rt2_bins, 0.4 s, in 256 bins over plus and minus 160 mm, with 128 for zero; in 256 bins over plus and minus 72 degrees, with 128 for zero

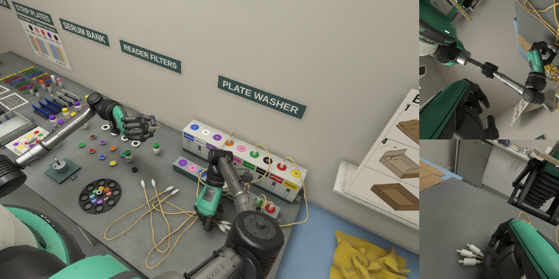R 415 -185 20, -1 -26 -97, -100 3 1, 6, tips 17 32 106, 18 62 108, 6 43 74, -10 40 66, -22 39 60. L 463 68 278, 54 -84 10, 84 54 0, 6, tips 17 -32 106, 18 -62 108, 6 -44 74, -10 -40 66, -21 -39 59. Base. Camera 77 -306 754, 63 32 -70, 51 -86 7

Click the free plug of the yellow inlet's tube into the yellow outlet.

0 126 126 124 125 129 131 239 128 128 128 128 128 128 128 128 128 128 128 128 128 128 128 128 128 128 128 128 128 239 128 128 128 128 128 128 128 128 128 128 128 128 128 128 128 128 128 128
